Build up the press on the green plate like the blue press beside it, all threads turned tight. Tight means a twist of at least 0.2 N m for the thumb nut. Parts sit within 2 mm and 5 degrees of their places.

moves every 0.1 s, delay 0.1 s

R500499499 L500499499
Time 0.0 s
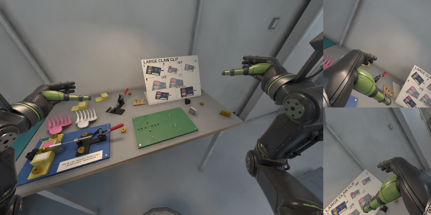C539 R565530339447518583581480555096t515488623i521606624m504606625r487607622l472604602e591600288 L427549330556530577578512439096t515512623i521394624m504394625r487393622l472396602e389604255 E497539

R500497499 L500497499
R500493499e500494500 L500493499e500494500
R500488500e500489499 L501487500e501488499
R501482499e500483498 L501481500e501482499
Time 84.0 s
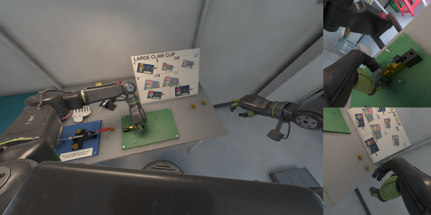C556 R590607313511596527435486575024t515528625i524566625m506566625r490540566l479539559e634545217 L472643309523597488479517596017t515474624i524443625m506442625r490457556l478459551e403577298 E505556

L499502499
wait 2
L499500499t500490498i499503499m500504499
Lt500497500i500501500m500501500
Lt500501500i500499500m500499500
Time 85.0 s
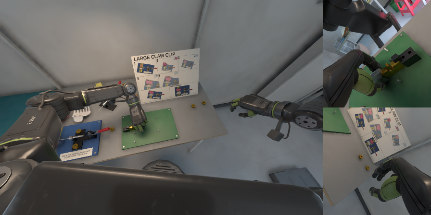C556 R590607313511596527435486575024t515528625i524566625m506566625r490540566l479539559e634545217 L472644309523597488479517596026t514479625i524438625m506437625r490457556l478459551e403577298 E505556

Lt500520500i500472500m500474500r500502507l501502506
Lt500510499m500484499r500500504l500501504
Lt500502500r500500504l500500503
L499498500m500497500r500500502l500500502
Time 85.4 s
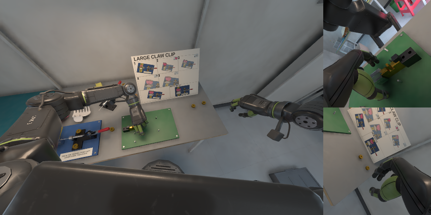C556 R590607313511596527435486575024t515528625i524566625m506566625r490540566l479539559e634545218 L472644309523597488479517596076t515500625i524409626m507410626r490459562l479460556e403577298 E505556

L499490500r500500502
L497480500500498500500
L487470505501490503500r500501501l500500501
L474465511502480506500r500501501e470475486
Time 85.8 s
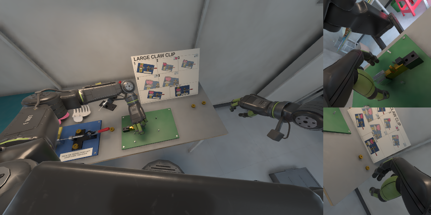C556 R590607313511596527435486575024t515528625i524566625m506566625r490540566l479539559e634545217 L471639309522597489476516596078t515500624i524407626m507406625r490459565l478460558e402576298 E505556

L459474518503469508500e461474474
L448486522504461508500r500500501e459479464
L444492524505458507500e461482458
L444493525506457506500e466482457
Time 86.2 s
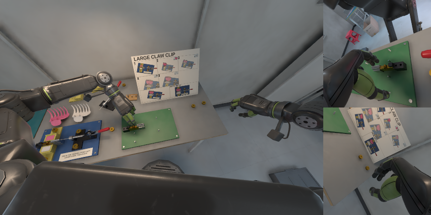C556 R590607313511596527435486575024t515528625i524566625m506566625r490540566l479539559e634545217 L456630317514599501438508578078t515500624i524407626m507406625r490460566l478460559e386566287 E505556

L446492525508457505500l501501501
L446492525510457504500
L445494525510458502500
L444496525509458500500
